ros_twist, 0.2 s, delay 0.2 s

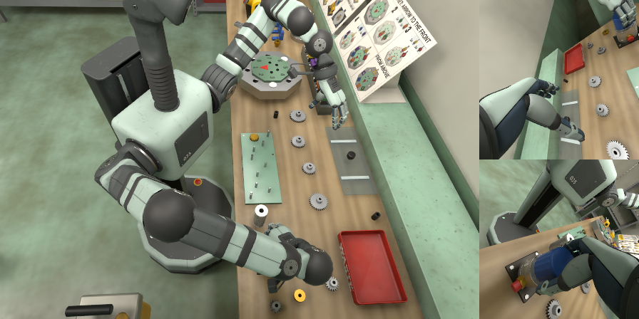R 486 -121 102, 1 -1 -100, -81 59 -1, 72, tips 13 -3 105, 18 81 105, 4 81 105, -10 81 102. L 422 252 244, 0 -1 -100, -94 34 -1, 81, tips 13 10 103, 18 -89 104, 3 -89 105, -11 -90 102. Base. Camera 504 -369 845, -28 49 -83, 84 54 4

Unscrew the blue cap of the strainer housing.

right_twist: {linear: {x: 0.002, y: 0.002, z: -0.005}, angular: {x: -0.02, y: -0.01, z: -2.23}}
right_gripper: {position: 0.071}
right_thumb: {thumb_x: 0.000, thumb_y: 0.000, thumb_z: 0.000}
right_index: {index_x: 0.000, index_y: 0.000, index_z: 0.000}
right_middle: {middle_x: 0.000, middle_y: 0.000, middle_z: 0.000}
right_ring: {ring_x: 0.000, ring_y: 0.000, ring_z: 0.000}
left_twist: {linear: {x: 0.000, y: 0.000, z: 0.000}, angular: {x: 0.00, y: 0.00, z: 0.00}}
left_gripper: {position: 0.081}
left_thumb: {thumb_x: 0.000, thumb_y: 0.000, thumb_z: 0.000}
left_index: {index_x: 0.000, index_y: 0.000, index_z: 0.000}
left_middle: {middle_x: 0.000, middle_y: 0.000, middle_z: 0.000}
left_ring: {ring_x: 0.000, ring_y: 0.000, ring_z: 0.000}
cmd_vel: {linear: {x: 0.000, y: 0.000}, angular: {z: 0.00}}
